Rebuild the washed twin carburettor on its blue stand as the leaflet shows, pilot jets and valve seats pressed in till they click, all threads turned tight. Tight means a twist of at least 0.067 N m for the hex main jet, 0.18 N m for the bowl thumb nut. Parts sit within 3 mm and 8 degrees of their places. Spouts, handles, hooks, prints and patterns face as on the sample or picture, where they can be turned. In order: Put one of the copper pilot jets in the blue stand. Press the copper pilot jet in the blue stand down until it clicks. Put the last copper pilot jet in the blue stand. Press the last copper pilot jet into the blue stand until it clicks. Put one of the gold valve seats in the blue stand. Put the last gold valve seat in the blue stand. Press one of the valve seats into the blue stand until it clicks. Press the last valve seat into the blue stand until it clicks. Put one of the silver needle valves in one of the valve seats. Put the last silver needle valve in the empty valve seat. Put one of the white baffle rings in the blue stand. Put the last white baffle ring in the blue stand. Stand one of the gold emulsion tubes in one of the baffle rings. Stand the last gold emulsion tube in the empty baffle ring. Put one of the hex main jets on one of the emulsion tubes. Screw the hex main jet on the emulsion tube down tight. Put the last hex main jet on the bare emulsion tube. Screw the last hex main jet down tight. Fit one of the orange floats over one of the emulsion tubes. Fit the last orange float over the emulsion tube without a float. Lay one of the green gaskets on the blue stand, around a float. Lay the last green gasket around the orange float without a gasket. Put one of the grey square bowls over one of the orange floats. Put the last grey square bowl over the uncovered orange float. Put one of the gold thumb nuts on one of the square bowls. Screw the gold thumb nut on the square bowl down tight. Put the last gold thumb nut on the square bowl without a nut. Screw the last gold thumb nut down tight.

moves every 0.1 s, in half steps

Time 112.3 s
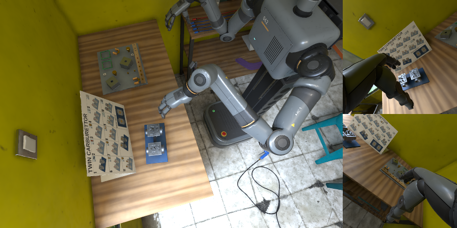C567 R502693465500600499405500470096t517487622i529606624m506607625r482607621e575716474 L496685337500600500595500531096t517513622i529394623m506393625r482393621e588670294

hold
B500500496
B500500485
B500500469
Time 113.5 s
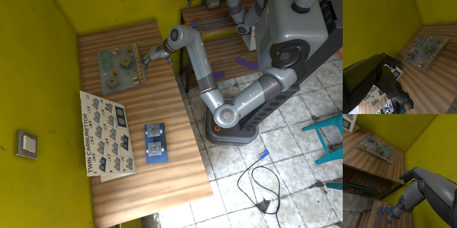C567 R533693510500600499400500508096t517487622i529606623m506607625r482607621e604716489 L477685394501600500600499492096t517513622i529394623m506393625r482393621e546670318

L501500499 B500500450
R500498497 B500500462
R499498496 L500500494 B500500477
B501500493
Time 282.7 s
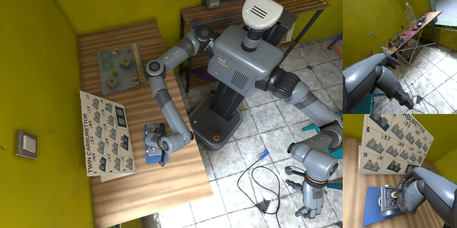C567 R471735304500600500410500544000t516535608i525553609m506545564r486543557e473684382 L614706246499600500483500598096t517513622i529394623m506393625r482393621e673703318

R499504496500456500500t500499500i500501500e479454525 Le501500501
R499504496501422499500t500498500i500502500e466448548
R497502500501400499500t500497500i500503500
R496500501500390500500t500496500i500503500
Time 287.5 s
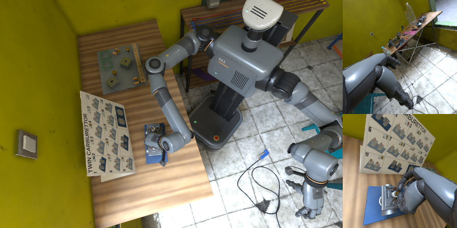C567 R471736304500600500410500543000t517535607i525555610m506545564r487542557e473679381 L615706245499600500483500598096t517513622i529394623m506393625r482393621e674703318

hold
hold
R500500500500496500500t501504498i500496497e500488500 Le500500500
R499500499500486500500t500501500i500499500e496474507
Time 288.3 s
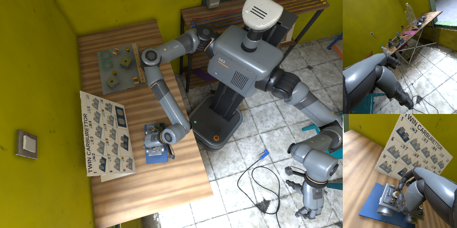C567 R471736303499600500400499504000t516534607i525556609m506545564r487542557e467672391 L614706245499600500483500598096t517513622i529394623m506393625r482393621e674703318

R496500498500386500500t500499500i500504500m500499503r500499503
R497500497500386500500t501500500m500500506r500499505
R499500496500384500500t501501500i500501499m500500506r500498506e476492580
R499498496499386499500m500500506r500499506
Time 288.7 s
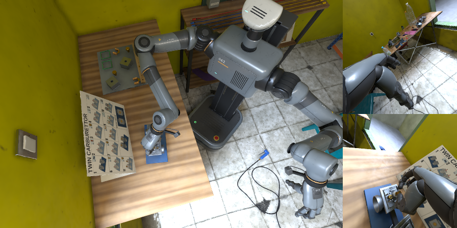C567 R470737303499600502440501420003t517532607i525560609m506544569r487541562e460671409 L614706245499600500483500598096t517513622i529394623m506393625r482393621e674703318

R497496497499400499500m500500505
R497496497497418500500r500500503
R496494496499426499500m500500502
R499496496499428499500
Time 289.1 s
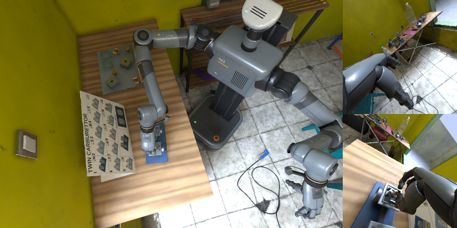C567 R470736302499600501503501400002t517533607i525560609m506544574r487540566e459669415 L614706245499600500483500598096t517513622i529394623m506393625r482393621e674703318

R502500496500428500500
R504504499501428501500e501548472
R506504500501416501500e505578459 Le500500500
R504504502503404500500
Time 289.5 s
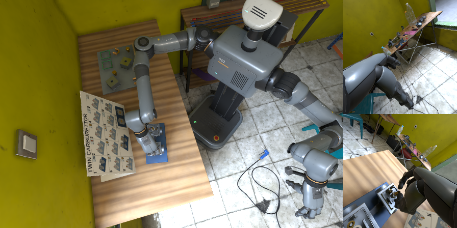C567 R471736301499600500557501418002t517533607i525560609m506544575r487540566e460679409 L614706245499600500483500598096t517513622i529394623m506393625r482393621e674703318

R503502500501402499500
R504500499500408500500
R504500502501432501500
R503498503501468501500
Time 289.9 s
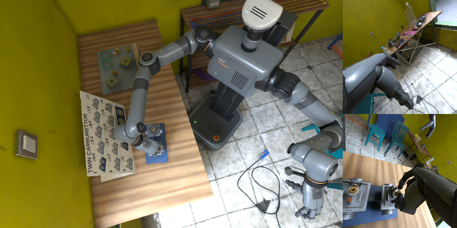C567 R472736301501600500595499469002t517533607i525560609m506544575r487540566e467685392 L614707245500600500483500598096t517513622i529394623m506393625r482393621e674703318

hold
hold
hold
hold
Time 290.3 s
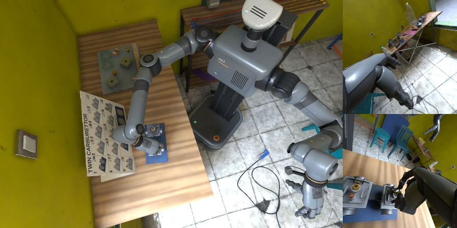C567 R471736302500600500596500472002t517533607i525560609m506544575r487540566e467684391 L614706246500600500483500598096t517513622i529394623m506393625r482393621e674703318

R501502499501504501500t500502500i500498500
R500500500500512500500t500505500i500496500
R496500501500544500500t500499500i500496500
R494500500500576500500t500499500i499495500e464488578
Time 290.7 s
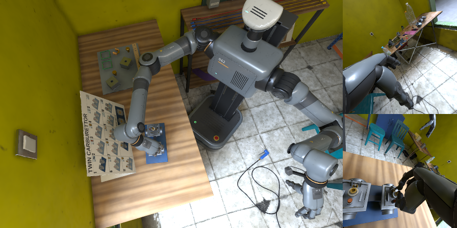C567 R471736301500600500590500457000t517535608i525556609m506544575r487540566e465685395 L614706245500600500483500598096t517513622i529394623m506393625r482393621e674703318

R496500501500592500500i499495500
R496498501499596501500t500501500i500500499e474460577
R496500501497592500500t501504499i500498498m500500499r500500499
R496500504497584500500t501506498i500496497m500500497r500500497
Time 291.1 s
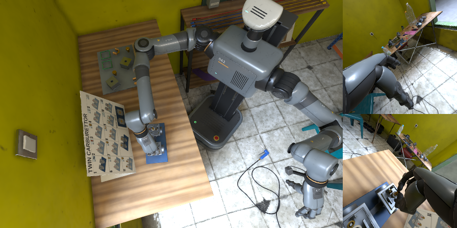C567 R471736301499600501542501409000t517534608i525555608m506544574r487540566e459677411 L615706245499600500483500598096t517513622i529394623m506393625r482393621e674703318

R497502503499578499500t501504499i500498499e496466528
R499502501499578499500t501502499m500500497r500500497
R500502503499580501500t501502499m500500497r500500497
R500502503499584501500t501503499i500497499m500500497e502504490
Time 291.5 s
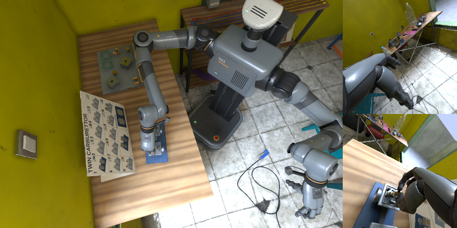C567 R470736302500600501483501401000t517536607i525555608m506544570r487540562e459673415 L614706245500600500483500598096t517513622i529394623m506393625r482393621e674703318

R500504503500594500500t501503499i500496498m500500497r500501498
R501504501500608500500t501504499m500500497r500501498
R503504503500614500500i499495498m500500497r500501498e519510427
R503504503501616501500t502505498i500494497r500501498
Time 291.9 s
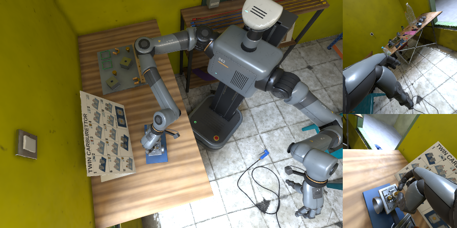C567 R470736303501600500419501441000t517536607i525555608m506544567r487541560e461675405 L614706246500600500483500598096t517513622i529394623m506393625r482393621e673703318

R503504500501616501500m500501498r500501498
R503504500501614501500e550514404
R506504500501606501500e554488411
R504502499503588500500e553466425
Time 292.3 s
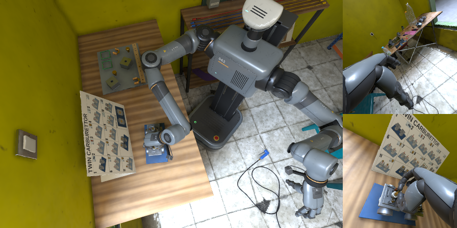C567 R471736304500600500401500513000t517535607i525554608m506545565r487542558e470676386 L614706246500600500483500598096t517513622i529394623m506393625r482393621e674703318

R503502497503556500500
Rt502506498m500500499r500501499e518488481
R500502497500504500500
hold
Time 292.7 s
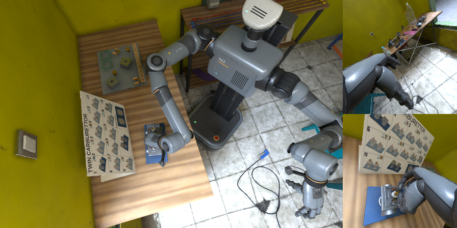C567 R471736304500600500411500545000t517535607i525554608m506545564r486543557e474672381 L614706246499600500483500598096t517513622i529394623m506393625r482393621e674703318

hold
R499500499500500500500
hold
hold
hold
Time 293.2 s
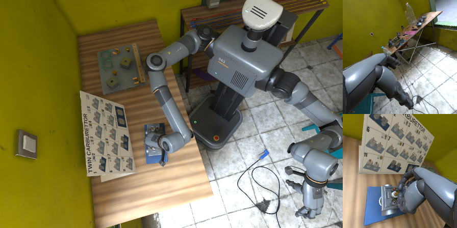C567 R471736304500600499411500545000t517535607i525554609m506545564r486543557e474672381 L614706246499600500483500598096t517513622i529394623m506393625r482393621e674703318

R500500500500500500500
hold
hold
hold
hold
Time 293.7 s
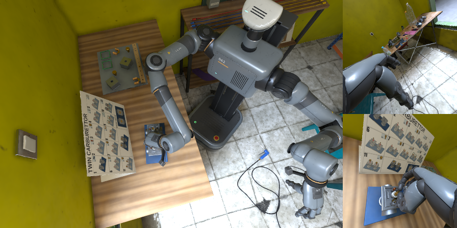C567 R471736304500600499411500545000t517535607i525554609m506545564r486543557e474672381 L614706245500600500483500598096t517513622i529394623m506393625r482393621e674703318

R500502497503496500500t501503499i500497498
R500502497503486500500t500501500i500499500
R499502496503456500500t500499500i500501500
R496504496500422500500t500498500i500502500
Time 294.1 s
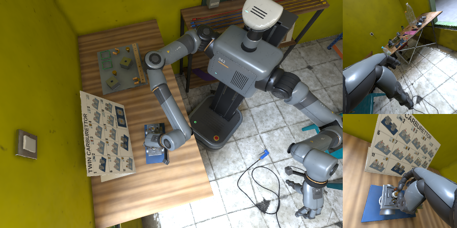C567 R471736303500600501403499523000t517535607i525555609m506545564r486543557e473671383 L614706245499600500483500598096t517513622i529394623m506393625r482393621e674703318

R496504498500400500500t500497500i500503500e457478571
R496500501500390500500t500497500
R497500500500384500500
R497500497500382500500i500501500m500500501e466490590
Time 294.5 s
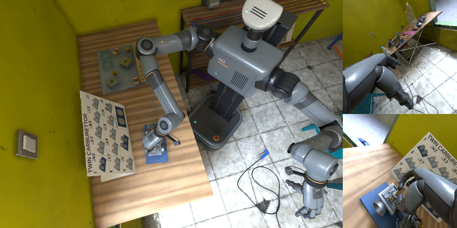C567 R470737303499600501417500444003t517532607i525558609m506545564r486543557e463668400 L614706245499600500483500598096t517513622i529394623m506393625r482393621e673704318

R497500497500384500500t500501500i500502500m500499505r500498504
R497498497500386500500m500500506r500499505
R500498497499404499500m500500506r500499505e496480537
R499494496497422497500m500500506r500499505
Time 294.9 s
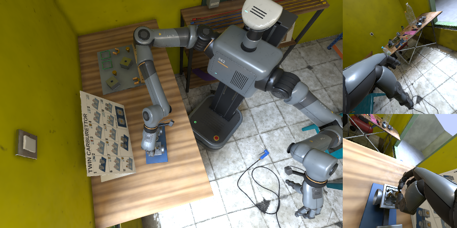C567 R470737302499600501481501402002t517533607i525559609m506544571r487542562e460665413 L614706246500600500483500598096t517513622i529394623m506393625r482393621e673704318

R496492496499432499500r500499504
R497496497499434499500r500499504
R500500497500432500500m500500501e498526489
R504504499501430501500m500500501e493562484
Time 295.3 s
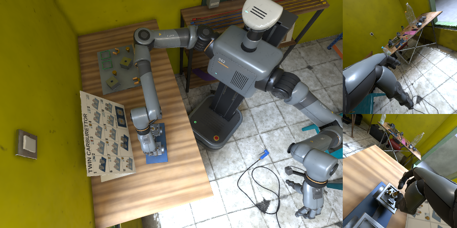C567 R470736301500600501531501405002t517533607i525559609m506544574r487540567e460666412 L614706245499600500483500598096t517513622i529394623m506393625r482393621e673704318

R504504499501426501500e497582473
R503504500501412501500e507582452
R504502502500402500500
R504500502501406499500
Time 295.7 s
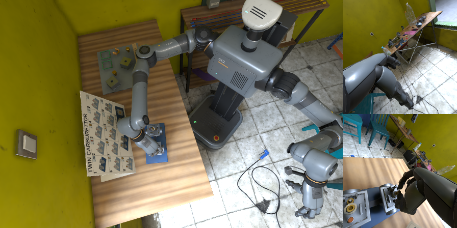C567 R471736301500600500583500444002t517533607i525559609m506544575r487540567e462682402 L614706245500600500483500598096t517513622i529394623m506393625r482393621e674704318

R504498499500418500500
R503500500501450501500
R501500501
Rt501500500
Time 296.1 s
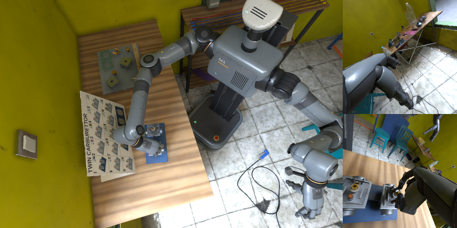C567 R472736301501600500596500472002t517533607i525559609m506544575r487540567e467684391 L614706245500600500483500598096t517513622i529394623m506393625r482393621e674704318

Rt501500501
Rt501502501i500497500
R499500499500504500500t500505500i500495500
R499498499500512500500t500502500
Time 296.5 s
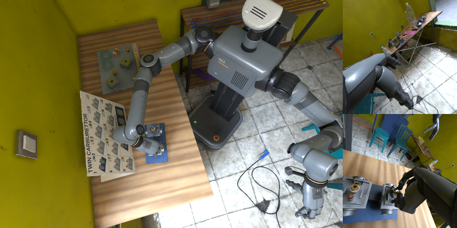C567 R471736301500600500595500469000t518535608i525556609m506544575r487540567e467684391 L614706245500600500483500598096t517513622i529394623m506393625r482393621e673704318

R497500500499544501500t500499500i500495500e475490546
R497500500499576501500i500495500
R497500503500590500500t500502499i500499499
R494500503499594499500t501506497i500498497m500500498r500500498e475458576
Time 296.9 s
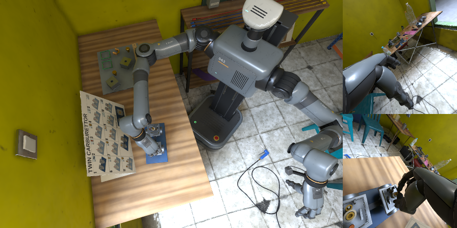C567 R471736301499600501565501424000t517534608i525554609m506544575r487540567e461681404 L614706246499600500483500598096t517513622i529394623m506393625r482393621e674703318

R494502503497590500500t501507497i500497496m500500497r500500497
R497500503497582500500t501507497i500495497m500500497
R499500501499576499500i500493497m500500497r500500497
R499498501499574499500t501506498m500500497r500500497e501470513
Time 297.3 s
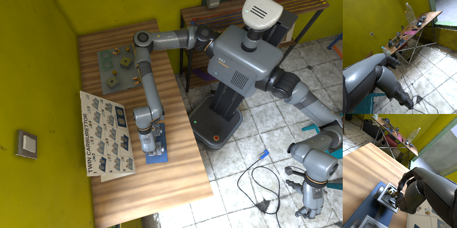C567 R470736302500600501509501400000t517535607i525555609m506544571r487540563e459672414 L614706245500600500483500598096t517513622i529394623m506393625r482393621e673703318

R499500501499578499500m500500497r500500497
R500500503500580500500m500500497r500500497
R500502503500590500500
R500502503500604500500m500500497r500501497e508512454
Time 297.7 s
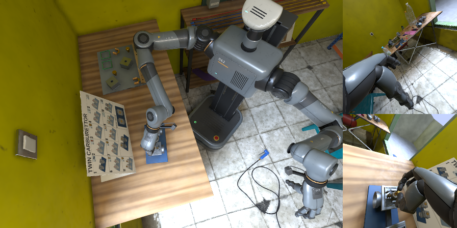C567 R470736303500600501447500415000t517535608i525555609m506544567r487540559e459671413 L614706245500600500483500598096t517513622i529394623m506393625r482393621e673703317

R500502503500614500500
R501502501500616500500m500500497r500501498e528508413
R503502503500618500500
R504502502501618501500
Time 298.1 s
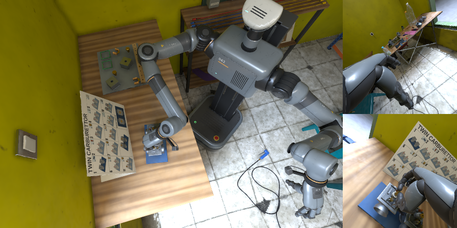C567 R470736303500600500401500486000t516535608i525554609m506544564r487542557e464674396 L614706246500600500483500598096t517513622i529394623m506393625r482393621e674703318

R503502500503608500500m500501499r500501499e549516412
R503502500501594499500e550492425
R503502500501568499500e540482449
R501502499503532500500
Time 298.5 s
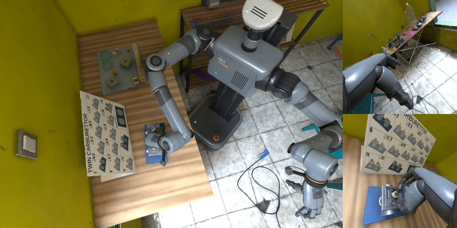C567 R471736304499600500410499544000t516535608i525554609m506545563r486543556e474673381 L615706245499600500483500598096t517513622i529394623m506393625r482393621e674703318

R501502499
hold
hold
R501500499500496500500t502503499i500497498e501488499
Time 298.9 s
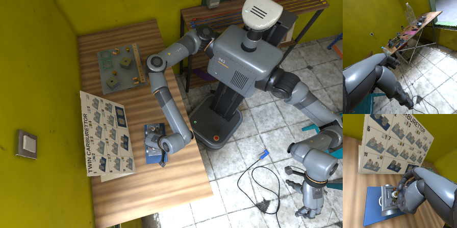C567 R471736304499600501411499545000t516535608i525554609m506545563r486543556e475673380 L614706246500600500483500598096t517513622i529394623m506393625r482393621e673703318

R500500497500486500500t499500500i500499500e497478508
R499500499501456499500t500499500i500501500e484470526
R497500497501424499500t500498500i500502500
R496502498501402499500t500497500i500503500
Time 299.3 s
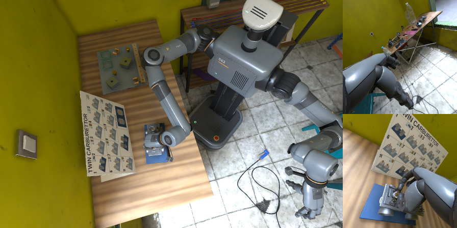C567 R471736303499600501400499505000t516534608i525556609m506545563r486543556e471668386 L615707245499600500483500598096t517513622i529394623m506393625r482393621e674703318

R496502501500390500500t500497500i500504500m500500501r500500501
R497500500500384500500t501499500i501504500m500499504r500499504
R499500499501384499500e466494590
R499500499501384499500t501501500m500499505r500499505
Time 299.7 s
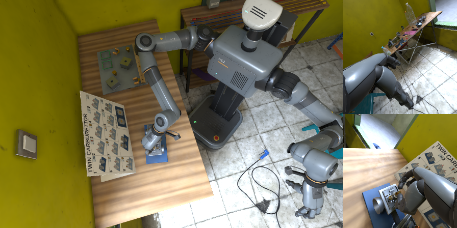C567 R470737303499600502432501427004t516532608i525560609m506544567r487542560e462666404 L614706245499600500483500598096t517513622i529394623m506393625r482393621e674704318

R499500496499388499500m500500506r500499505e484492565
R499496496497406497500m500500506r500499505
R496494496496422498500r500499504
R496494496497430500500m500500503
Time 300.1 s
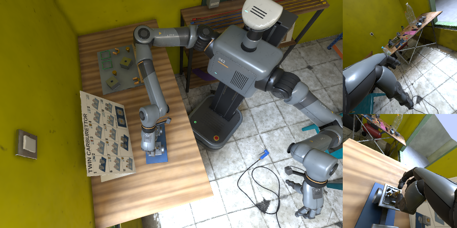C567 R470737302499600500487500401003t517533608i525560610m506544573r487540565e460665414 L614706245500600500483500598096t517513622i529394623m506393625r482393621e674703318

R497496497500432500500
R500500497500430500500e498528486
R504504499501430501500e493566481
R506504500503424500500e498588472
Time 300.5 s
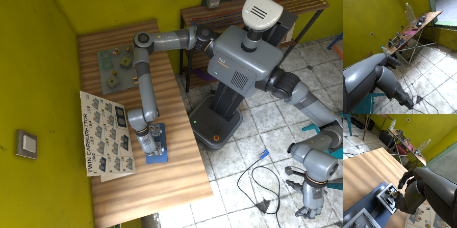C567 R471736301499600500538500408003t517533608i525560610m506544575r487540566e460671411 L614706245499600500483500598096t517513622i529394623m506393625r482393621e674703318

R504504502503410500500
R503504500501402501500
R504500499500406500500
R506500500500422500500
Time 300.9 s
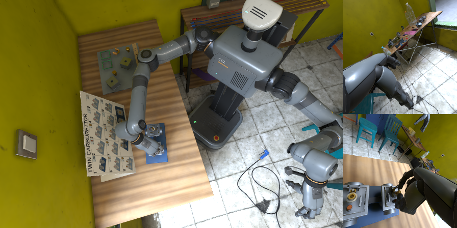C567 R471737301501600500592499460003t517533608i525560610m506544575r487540566e464683397 L614706245500600500483500598096t517513622i529394623m506393625r482393621e673704318

R504498502501454501500
hold
hold
Rt501501500
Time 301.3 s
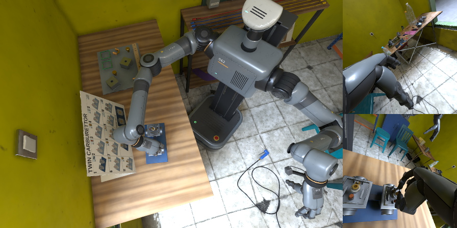C567 R472736302500600500596500472003t517533608i525560610m506544575r487540566e467683391 L614706245500600500483500598096t517513622i529394623m506393625r482393621e674704318

Rt501503500i500496500
R499500499500504500500t500505500i499494500
R499500499500516500500t500500499
R497500500500548500500t500499499i499494499
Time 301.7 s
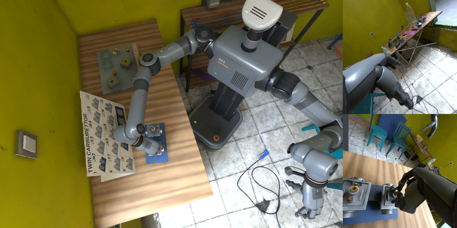C567 R471736301500600501593500462000t517534608i525555610m506544575r487540566e466683392 L614706245500600500483500598096t517513622i529394623m506393625r482393621e673704318

R496500501500578500500t500501499i500498499
R494500503499590501500t501505498i500497497m500500498r500500498e465474585
R494500503499592501500t501506498i500497497m500500497r500500497e475454573
R496500501497588500500t501506498i500494496m500500497
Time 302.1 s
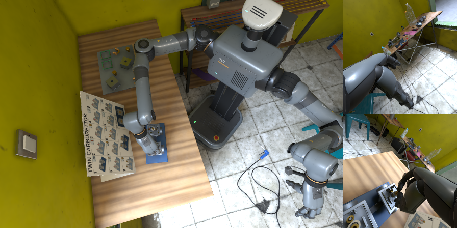C567 R471737302499600502549502413000t517535607i525555609m506544573r487540564e460678408 L614706245500600500483500598096t517513622i529394623m506393625r482393621e674703318

R497500503497580500500t501506498m500500497r500500497
R499500501497576500500m500500497r500500497e498464527
R499500501499576499500m500500497
R499500501499578499500m500500497r500500497
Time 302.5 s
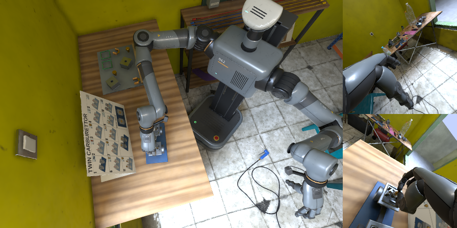C567 R470737302499600501493501400000t517535607i525555609m506544569r487540561e459671415 L614706245499600500483500598096t517513622i529394623m506393625r482393621e673704318

R499500501499580499500m500500497
R500500503499590499500e504506477
R500502503500604500500m500500497r500501498
R500502503500614500500e519508427
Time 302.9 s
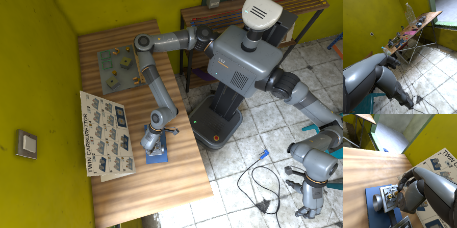C567 R470737303500600501437501422000t517535607i525555609m506544566r487540559e460673410 L614706245500600500483500598096t517513622i529394623m506393625r482393621e673704317

R501500501500618500500
R501502501501618501500m500501498r500501499
R501502501501616501500e547518404
R503502500501606501500e551504414
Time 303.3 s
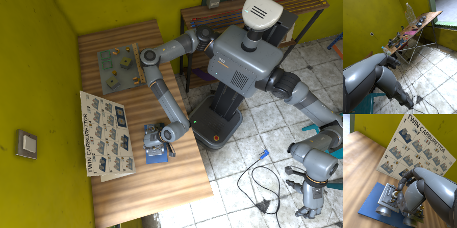C567 R470736303500600500400500498000t516535607i525554609m506545563r487542557e467676391 L615706246500600500483500598096t517513622i529394623m506393625r482393621e674703318

R503502500501594499500e552480427
R503500500501564499500e541472447
R501500499500528500500
R501500499500508500500
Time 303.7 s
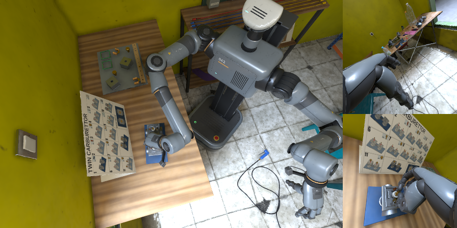C567 R471737304499600500411499545000t516535607i525555609m506545563r487542557e474672381 L614706245500600500483500598096t517513622i529394623m506393625r482393621e674703318

hold
R500500500501500499500r500501499
R500500500501496499500t502503499i500497498
R499500499501494499500t500499500i500501500r500499500
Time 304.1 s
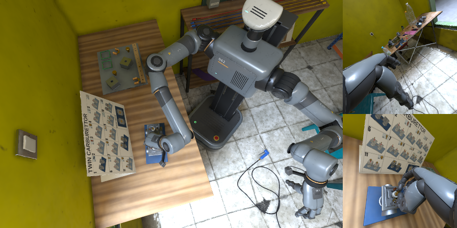C567 R471737304499600501410499544000t516535608i525555609m506545563r486543556e475672380 L614706245500600500483500598096t517513622i529394623m506393625r482393621e673703318

R499500499500470500500r500499501
R496500498500434500500t500498500i500502500
R494502500501408499500t500497500i500503500e457478568
R497500500501394499500i500504500m500499502r500500502
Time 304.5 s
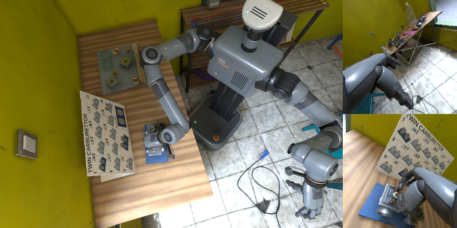C567 R470737303500600501400500492002t516532608i525557609m506545563r487542557e469669389 L614706245499600500483500598096t517513622i529394623m506393625r482393621e674703318

R497500500500386500500e458482589
R499502499500384500500i500502500m500499504r500499503
R500500497501384499500t501501500m500500506r500499504
R500500497500384497500m500500506r500499505e481492570
